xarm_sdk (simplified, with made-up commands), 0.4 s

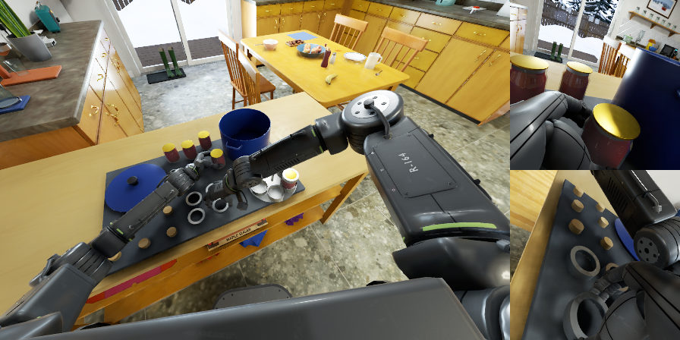R 417 75 39, 0 0 -100, 18 98 0, 49, tips 13 8 104, 20 70 105, 5 71 105, -8 35 48, -18 35 43. L 621 86 43, 35 -79 -50, -92 -40 0, 47, tips 13 -9 105, 20 -69 105, 6 -69 105, -8 -33 50, -18 -33 45. Base. Camera 129 -9 583, 61 -8 -79, -12 -99 0
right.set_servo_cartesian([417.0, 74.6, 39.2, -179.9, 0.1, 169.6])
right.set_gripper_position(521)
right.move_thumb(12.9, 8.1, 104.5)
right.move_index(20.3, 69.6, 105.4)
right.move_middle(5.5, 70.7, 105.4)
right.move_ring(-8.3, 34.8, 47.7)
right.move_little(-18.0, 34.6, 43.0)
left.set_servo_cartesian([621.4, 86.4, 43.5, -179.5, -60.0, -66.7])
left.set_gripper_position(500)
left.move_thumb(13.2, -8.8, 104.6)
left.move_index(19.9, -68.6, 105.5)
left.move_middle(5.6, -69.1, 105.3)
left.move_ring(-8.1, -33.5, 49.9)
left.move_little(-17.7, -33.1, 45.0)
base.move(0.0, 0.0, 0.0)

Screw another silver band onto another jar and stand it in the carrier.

right.set_servo_cartesian([431.7, 54.4, 92.1, -180.1, 0.3, 185.2])
right.set_gripper_position(367)
right.move_thumb(13.9, 27.1, 102.5)
right.move_index(19.3, 60.6, 104.4)
right.move_middle(5.5, 60.7, 103.4)
right.move_ring(-8.3, 36.1, 46.5)
right.move_little(-17.7, 34.7, 42.8)
left.set_servo_cartesian([620.2, 86.4, 48.5, -179.6, -60.0, -66.6])
left.set_gripper_position(344)
left.move_thumb(13.2, -23.8, 102.6)
left.move_index(19.0, -61.6, 104.5)
left.move_middle(5.6, -62.2, 104.1)
left.move_ring(-8.1, -34.5, 47.9)
left.move_little(-17.7, -34.1, 43.0)
base.move(0.0, -0.1, 0.0)
